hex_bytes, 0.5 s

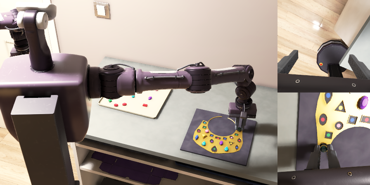R 400 1287 1341, 0 100 0, -99 0 10, 14. L -543 1120 1567, 0 100 0, 100 0 0, 110. Base. Camera 1320, -2 63 78, 100 3 0

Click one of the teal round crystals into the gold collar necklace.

7FC7F986C800800800FFA8007FC801800800800000800800800
